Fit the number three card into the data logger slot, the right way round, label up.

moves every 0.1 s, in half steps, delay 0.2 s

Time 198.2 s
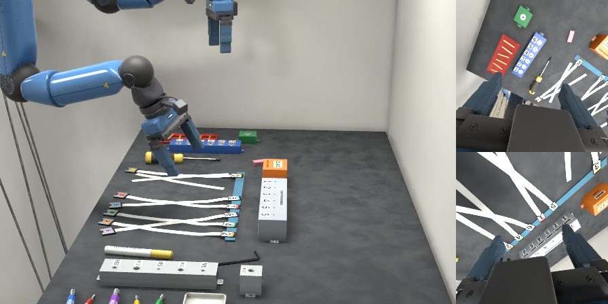C520 R472649649544589508549469581094e374610678 L489607755500600500531500405094e414573768

hold
R502500505503506499500
R505500513507516499500
R511500526515532500500
R518500540524548499500
R521502548529560499500
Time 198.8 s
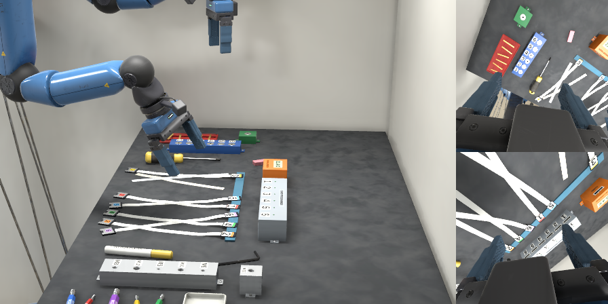C520 R473649651545589507556465575094e374610678 L489607755500600500531500405094e414573768

R523504553533568499500
R525506558536570496500
R525506558538570497500
R526508557539570495500
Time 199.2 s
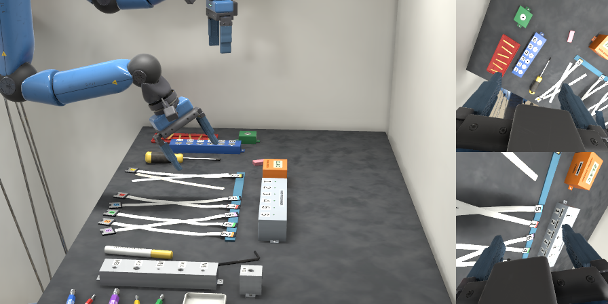C520 R478650662549587505582452532094e372610678 L489607755500600500531500405094e414573768

R526510557539570495500
R525514558541570495500
R525514558544568494500
R525518558544568494500
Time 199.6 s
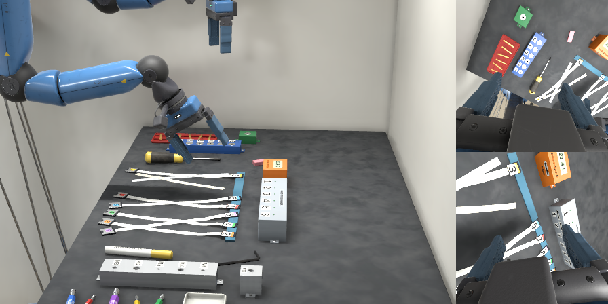C520 R485653677555584502578449464094e373610677 L489607755500600500531500405094e414573768

R524520556544568494500
R526520557544566493500
R525522558547564491500
R522522555544562493500
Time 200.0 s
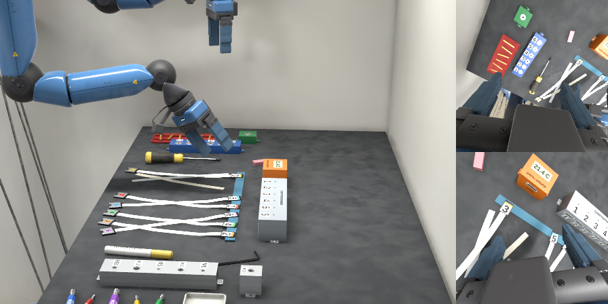C520 R491657690560580500545466417094e377610678 L489607755500600500531500405094e414573768

R520522550542556494500
R518518540535544493500
R513512527524530495500
R505508515514516497500
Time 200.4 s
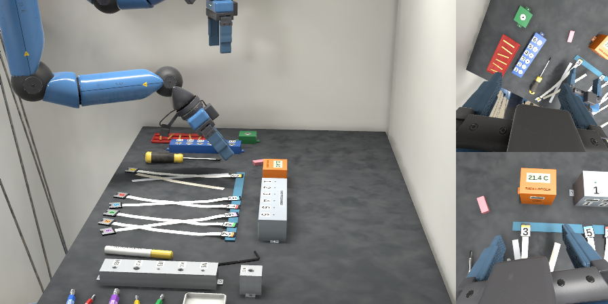C520 R495662700563578498508491401094e381610679 L489607755500600500531500405094e414573768

L498498499
R500500500502502501500
hold
R500498500500500500460
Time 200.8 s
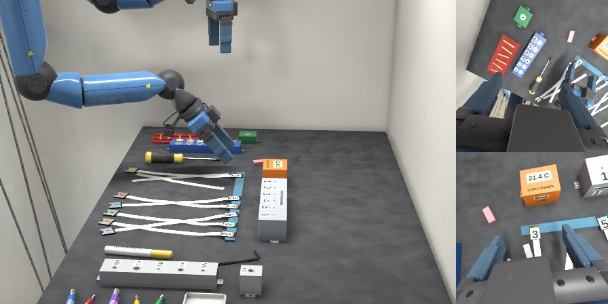C520 R496663702564577498497500400094e383610680 L489607755500600500531500405094e414573768

R498502499498500504460
R498506499499500508460
R500510500502500516460
R498516499503500525460
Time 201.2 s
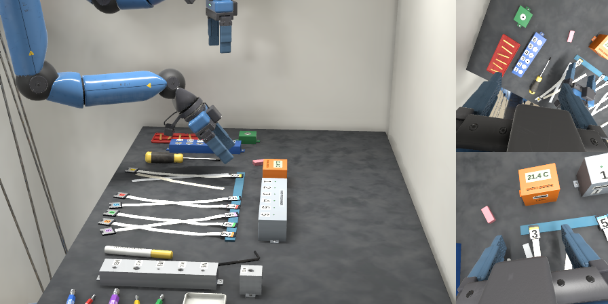C520 R496664702563578498496500400084e383610680 L489607755500600500531500405094e414573768

R500518500500502530473
R498522499501502535500
R498522499502502538500
R496522498502502538500
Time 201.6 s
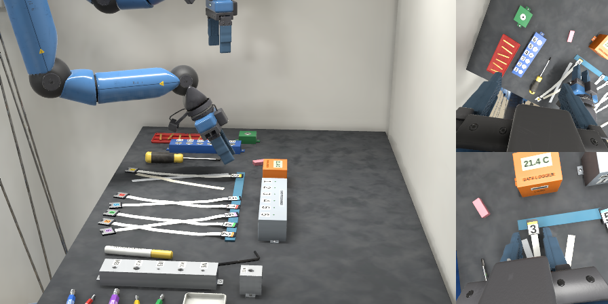C520 R496668702546589498496500400036e391609682 L489607755500600500531500405094e414573768

R496518498501500533500
R496516498500500530500
R498516499501502522500
R497520501501502513500
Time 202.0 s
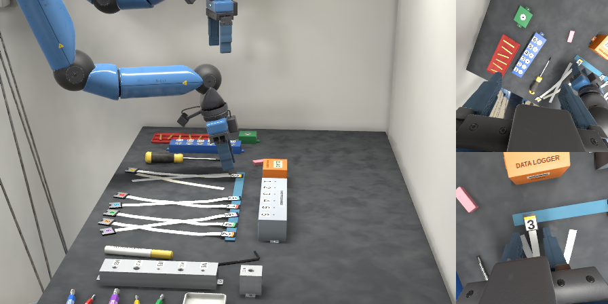C520 R496672702521598499495500400036e404605684 L489607755500600500531500405094e414573768

R498524499500500506500
R500524500
R498518499
hold
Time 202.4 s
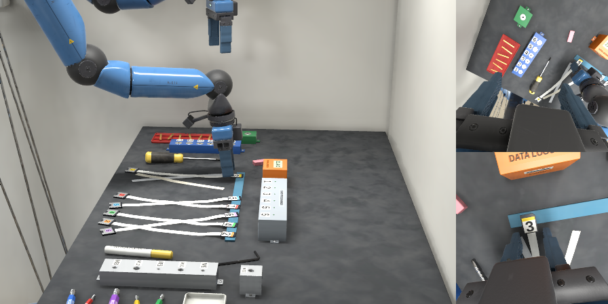C520 R495678702512599499494499400036e412602686 L489607755500600500531500405094e414573768

hold
R500500500500500500464
hold
hold
hold
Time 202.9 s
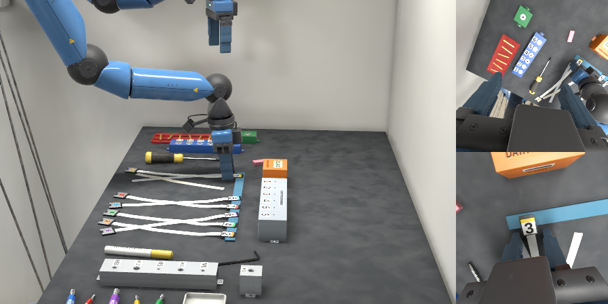C520 R495679702512599499494500400036e412602686 L489607755500600500531500405094e414573768

hold
R502490501
R504478500
R513470490
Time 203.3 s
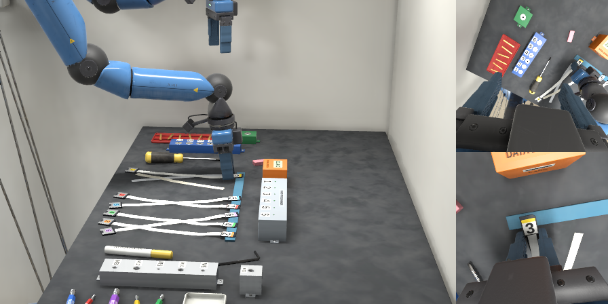C520 R495679702512599499494500400023e412602686 L489607755500600500531500405094e414573768

R526470479500502500500
R535476473500504500500
R537488474500504500500
R534496482
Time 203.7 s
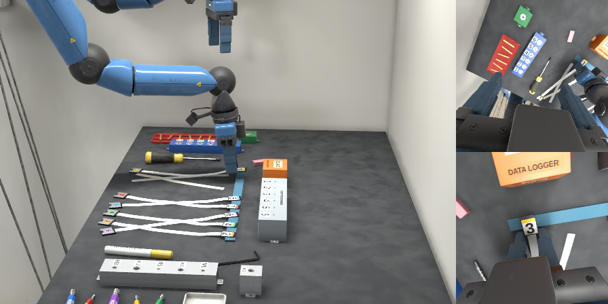C520 R500673699512599499493500400023e416600685 L489607755500600500531500405094e414573768

R525498491
R514498497
hold
hold
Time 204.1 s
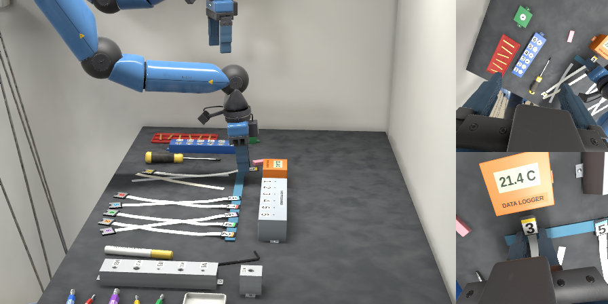C520 R506672696512599499492500400023e421597684 L489607755500600500531500405094e414573768

hold
hold
R502500501
R502500501499502508500
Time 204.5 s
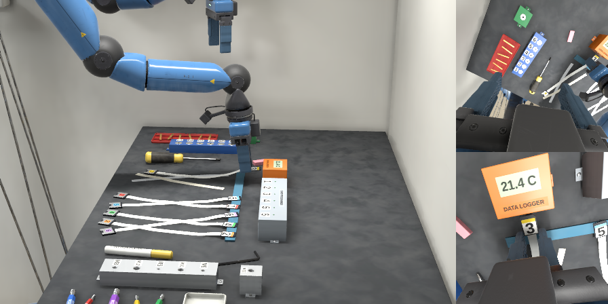C520 R506672695512599499492500400023e422597684 L489607755500600500531500405094e414573768

R501500503498504514500
R504498502
R504498500
R504498500
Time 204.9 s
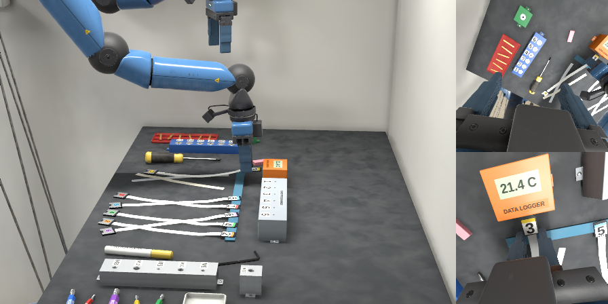C520 R507672696506600498490498400023e427593685 L489607755500600500531500405094e414573768

R506498500
R507500499
R507500499
R509500499500502500500
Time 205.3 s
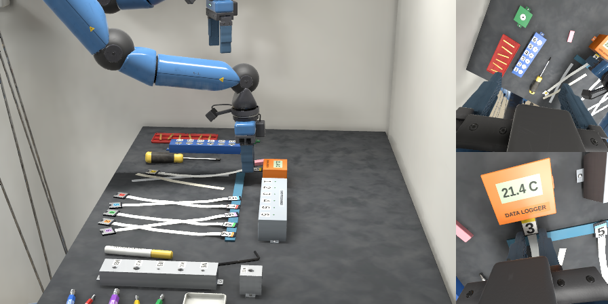C520 R508672696506600498490498400023e429592685 L489607755500600500531500405094e414573768

hold
hold
R507500499
R508500497
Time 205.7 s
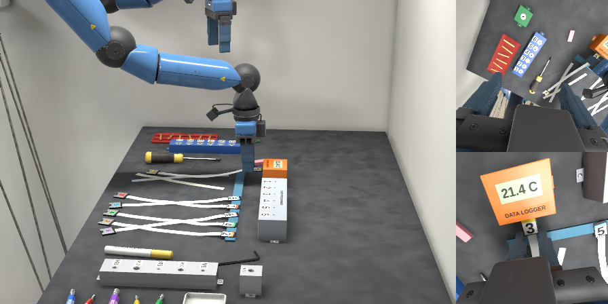C520 R508672696505600498490498401023e430591685 L488607755500600500531500405094e414573768

R510500498
R514500497
hold
hold
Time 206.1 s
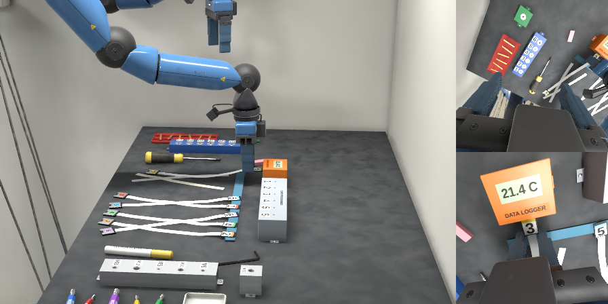C520 R508672696504600498490498400023e430591685 L488607755500600500531500405094e414573768

hold
hold
hold
hold
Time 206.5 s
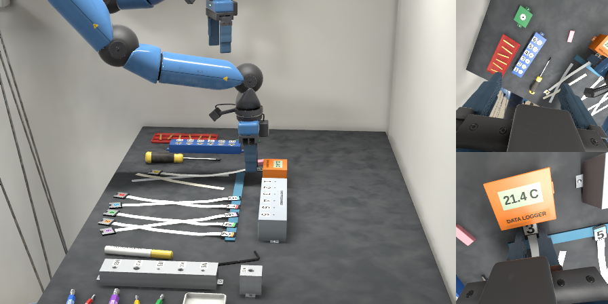C520 R510672695506600498490498401023e431591685 L489607755500600500531500405094e414573768

hold
hold
hold
R505502498
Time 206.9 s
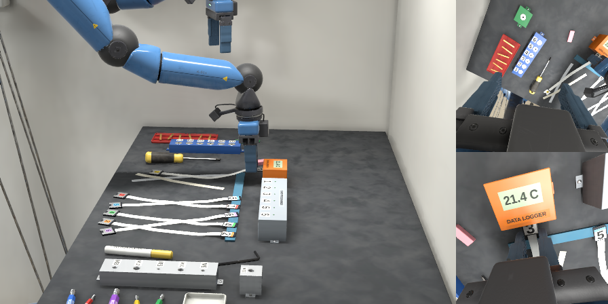C520 R510672695506600498490498401023e431591685 L489607755500600500531500405094e414573768

R512502498
R516500498
R523500497
R523500497
R525500497
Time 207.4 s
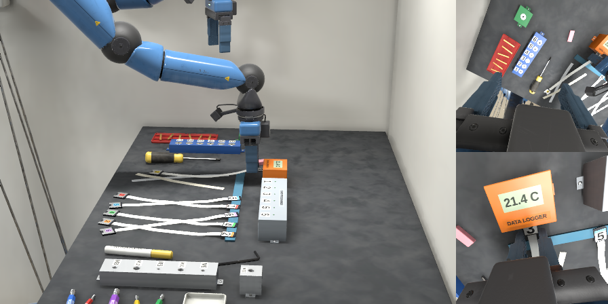C520 R511672695504600498490498401023e433588686 L488607755500600500531500405094e414573768

R519500497
hold
R507500499
R503498499
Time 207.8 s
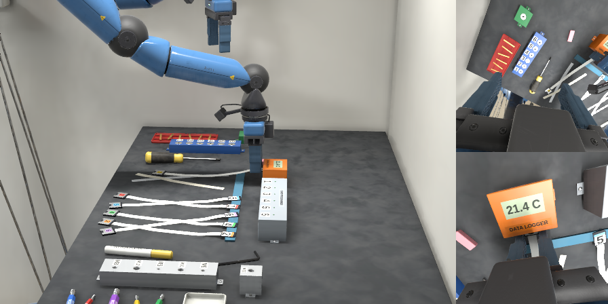C520 R513672695504600498490498401023e437585686 L488607755500600500531500405094e414573768

R498498499
hold
hold
R503498499
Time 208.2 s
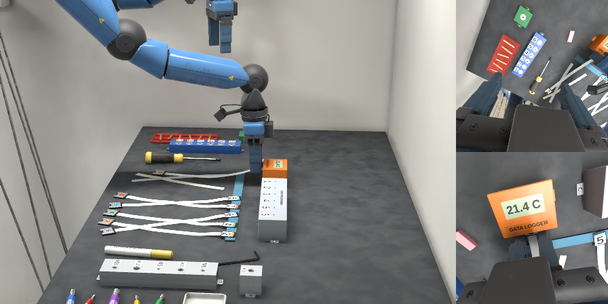C520 R513672695505600498490498401023e435587686 L489607755500600500531500405094e414573768

hold
hold
hold
R501500498501500498517
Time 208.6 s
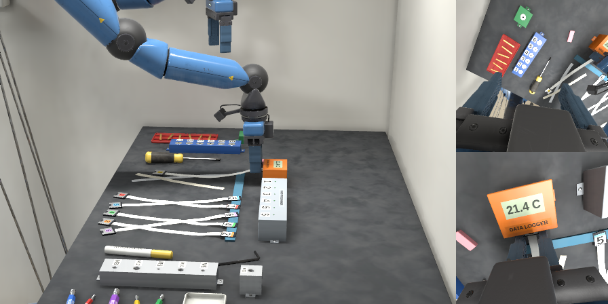C520 R513672695505600498490498401023e435587686 L489607755500600500531500405094e414573768

hold
hold
hold
hold
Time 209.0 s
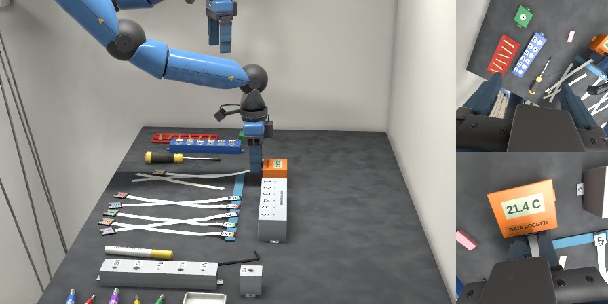C520 R513672695505600498490499400035e435587686 L489607755500600500531500405094e414573768

R499498502
R497492503
R490480502
R487474501498500495500
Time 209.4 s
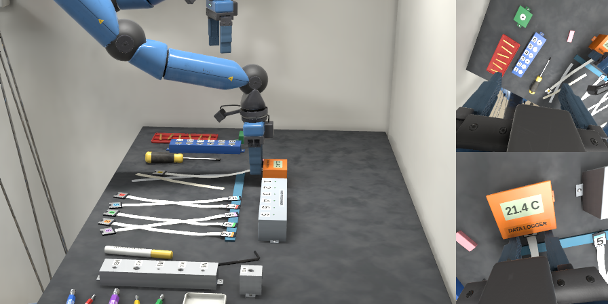C520 R513672695506600498490499401040e434588686 L489607755500600500531500405094e414573768

R485476500498500484500
R485478500499498476500
R487478501499498471500
R487478501498498469500
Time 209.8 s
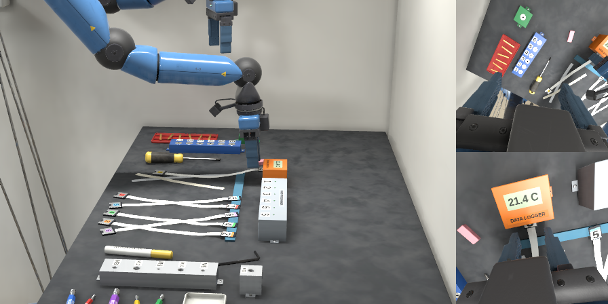C520 R510667695514599497490499401040e422597685 L489607755500600500531500405094e414573768

R487480501497498466500
R487478501497500466500
R487478501497500466500
R488478502499498467500
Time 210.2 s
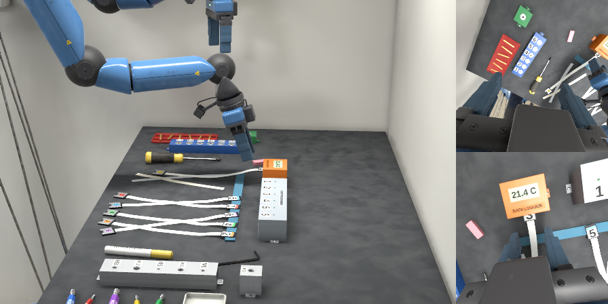C520 R507662695537593496491499400040e405605683 L489607755500600500531500405094e414573768

R488478502499498471500
R491482501499498478500
R494490500498500484500
R497496501499500491500
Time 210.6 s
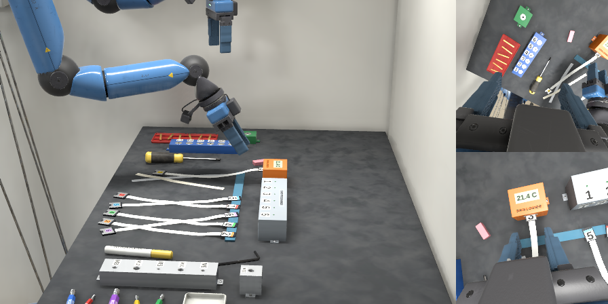C520 R505657696557582495492500400040e392608681 L489607755500600500531500405094e414573768

R499498502
hold
hold
hold
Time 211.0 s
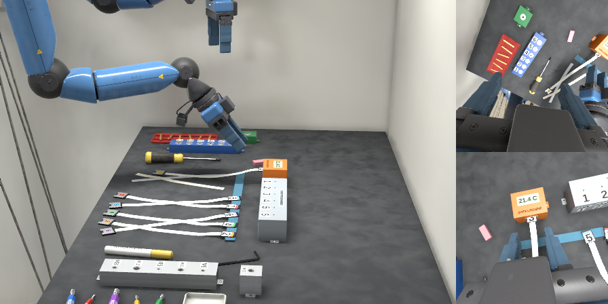C520 R504656696561579495492500400040e390609681 L489607755500600500531500405094e414573768

hold
hold
hold
hold
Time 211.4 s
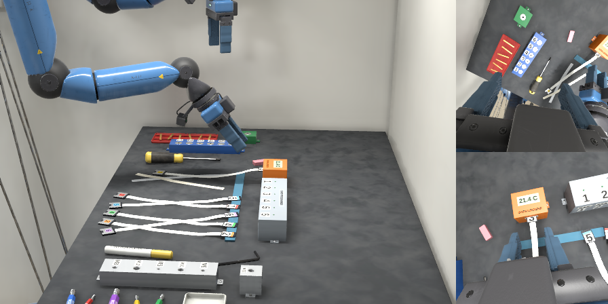C520 R504656696561579495492500400040e390609681 L489607755500600500531500405094e414573768

hold
hold
hold
hold
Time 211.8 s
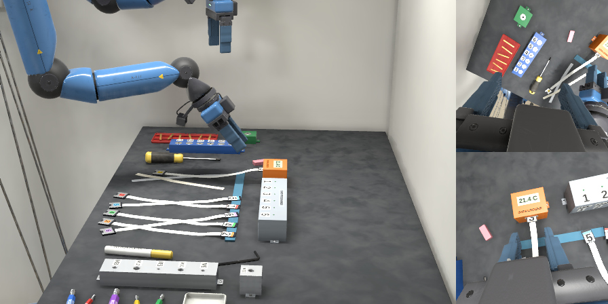C520 R504656696561579495492500400040e390609681 L489607755500600500531500405094e414573768

done
